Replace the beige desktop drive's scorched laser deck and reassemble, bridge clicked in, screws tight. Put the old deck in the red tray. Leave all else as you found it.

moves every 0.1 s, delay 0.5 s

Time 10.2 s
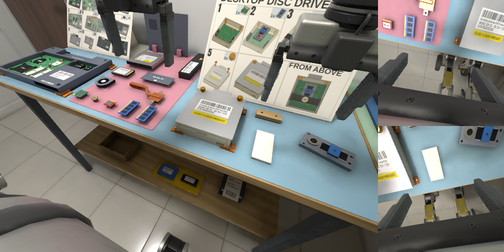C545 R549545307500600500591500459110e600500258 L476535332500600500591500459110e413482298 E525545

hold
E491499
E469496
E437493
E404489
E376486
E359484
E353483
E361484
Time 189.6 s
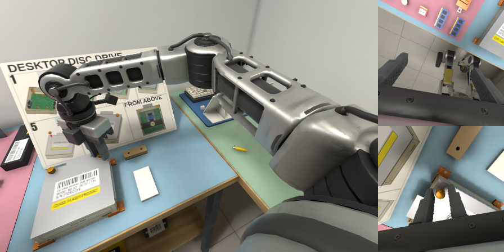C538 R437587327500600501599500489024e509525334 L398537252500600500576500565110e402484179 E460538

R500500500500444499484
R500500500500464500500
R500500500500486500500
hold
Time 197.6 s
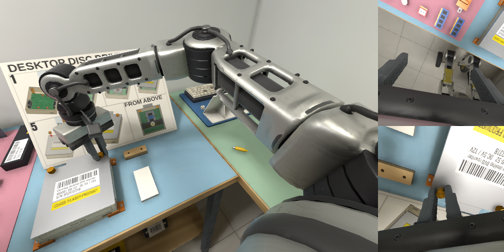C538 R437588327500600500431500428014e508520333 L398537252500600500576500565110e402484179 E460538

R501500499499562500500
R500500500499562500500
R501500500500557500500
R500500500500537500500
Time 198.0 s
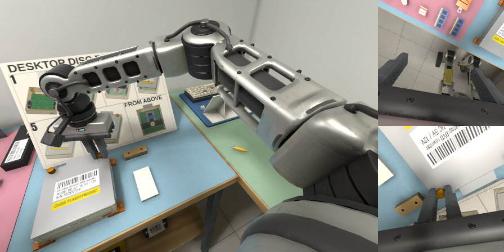C538 R437588327500600501400500508014e507517332 L398537251500600500576500565110e402484179 E460538

hold
R500500500500503500500
hold
hold
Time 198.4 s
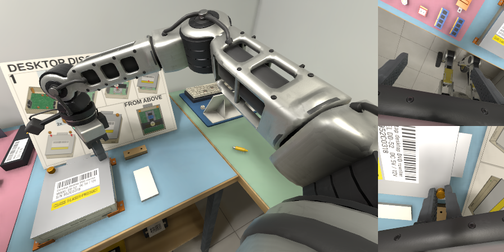C538 R437588327500600500443500582015e507514331 L398537251500600500576500565110e402484179 E460538

R500500500500500500514
hold
hold
hold
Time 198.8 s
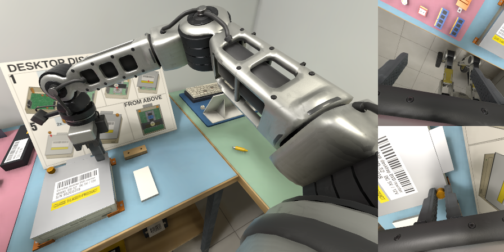C538 R437587327500600500463500593014e507514330 L398537251500600500576500565110e402484179 E460538

R500498500
R500489500
R502478499500499500517
R511470495500494500500
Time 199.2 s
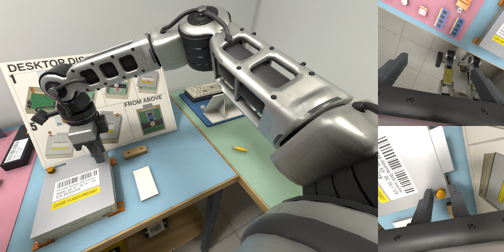C538 R437587327500600500463500593028e507514331 L398537251500600500576500565110e402484179 E460538

R522467489500489500530
R533472484500483500500
R541480481500480499526
R542485481500479499500e537487505
R538487482500481500510e534489503
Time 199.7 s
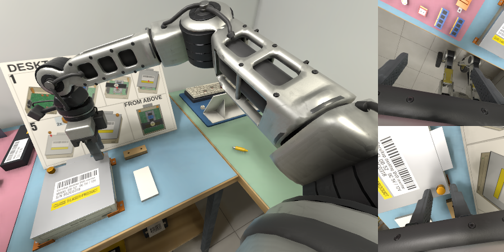C538 R438581327500600500462500592045e510510331 L398537251500600500576500565110e402484179 E460538

R529491486499485500500
R519494491499491499500
R509497496499496499500
hold
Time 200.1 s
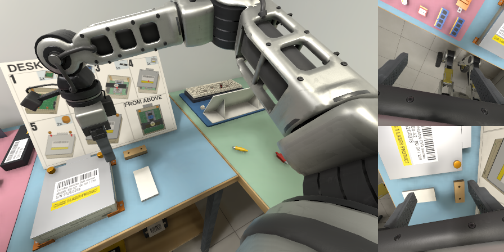C538 R453571320500600501440499580100e524503333 L398537251500600500576500565110e402484179 E460538

hold
hold
hold
hold
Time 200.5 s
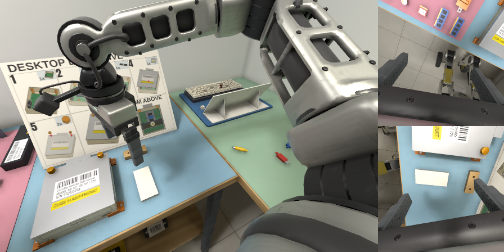C538 R463567315500600500426499567110e532501334 L398537251500600500576500565110e402484179 E460538

hold
hold
hold
hold
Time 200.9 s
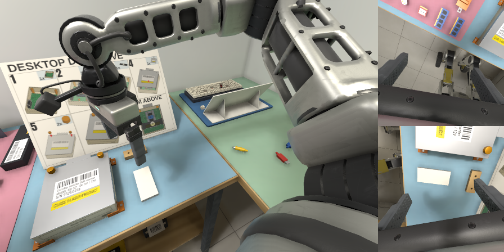C538 R464567315500600500426500567110e533501334 L398537251500600500576500565110e402484179 E460538

hold
hold
hold
hold
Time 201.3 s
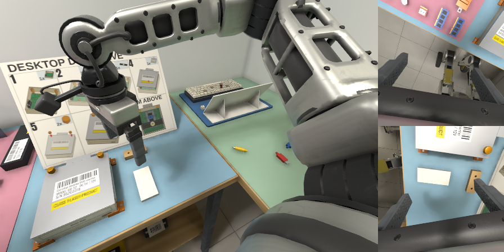C538 R464567315500600500426500567110e532501334 L398537251500600500576500565110e402484179 E460538

done
